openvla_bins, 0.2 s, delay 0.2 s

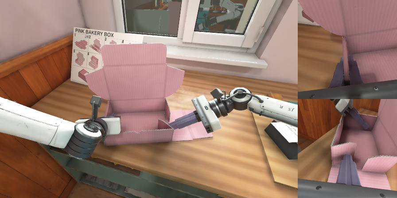R 78 110 517, -86 43 28, -8 -66 75, 0. L -163 73 564, -6 -8 99, 100 -5 6, 9. Base. Camera 455, 0 -75 -66

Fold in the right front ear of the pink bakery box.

124 133 122 128 128 128 0 128 128 128 128 128 128 1 128 128 128
